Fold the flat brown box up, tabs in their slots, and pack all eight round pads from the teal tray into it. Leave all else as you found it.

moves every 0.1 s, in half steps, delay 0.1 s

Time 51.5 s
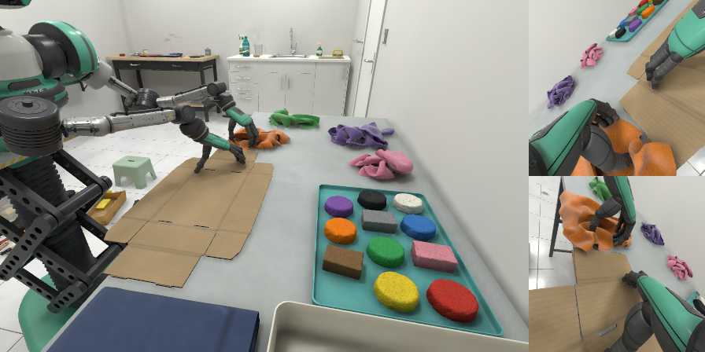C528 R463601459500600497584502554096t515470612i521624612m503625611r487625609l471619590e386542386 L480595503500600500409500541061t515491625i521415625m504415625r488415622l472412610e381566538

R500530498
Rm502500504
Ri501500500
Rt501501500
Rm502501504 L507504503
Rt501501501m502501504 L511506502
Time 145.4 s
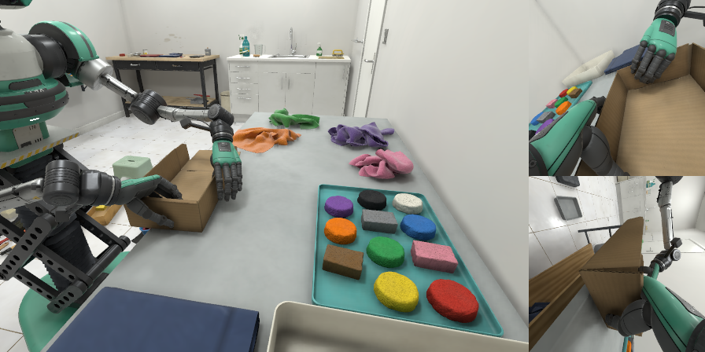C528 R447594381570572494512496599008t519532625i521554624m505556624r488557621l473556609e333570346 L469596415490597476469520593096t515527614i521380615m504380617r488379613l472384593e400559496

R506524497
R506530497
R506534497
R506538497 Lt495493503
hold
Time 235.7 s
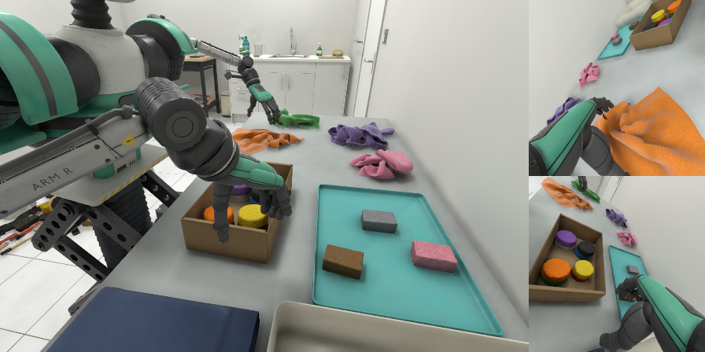C528 R493566340500600500570500571076t515501624i521592626m504593625r488593621l472594607e407540284 L498577526500600500434500575096t515524616i521382617m504382618r487381614l472385594e409500527

hold
hold
hold
hold
hold
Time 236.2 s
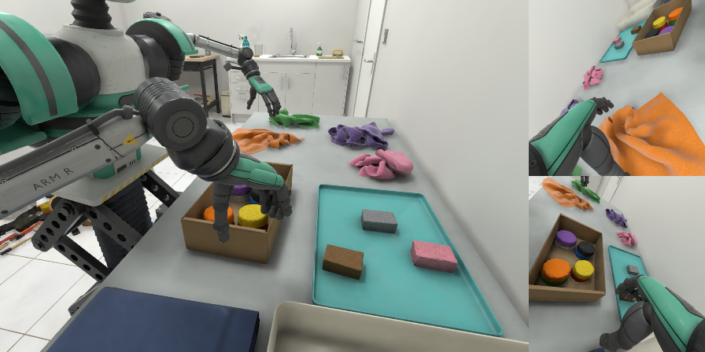C528 R493566340500600500570500571076t515501624i521592626m504593625r488593621l472594607e407540284 L498571526500600500434500575096t515524616i521382617m504382618r487381614l472385594e407499526

L500500502
hold
hold
hold
hold
hold
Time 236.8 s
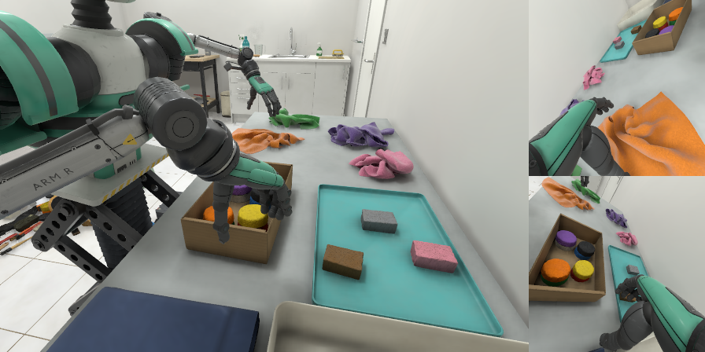C528 R493566340500600500570500571076t515501624i521592626m504593625r488593621l472594607e407540284 L498572526500600500433500575096t515524616i521382617m504382618r487381614l472385594e408499526

hold
hold
hold
hold
hold
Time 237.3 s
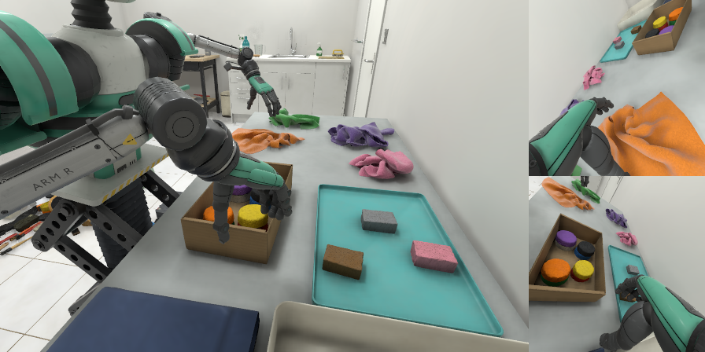C528 R493566340500600500570500571076t515501624i521592626m504593625r488593621l472594607e407540284 L498572526500600500433500575096t515524616i521382617m504382618r487381614l472385594e408499526

done
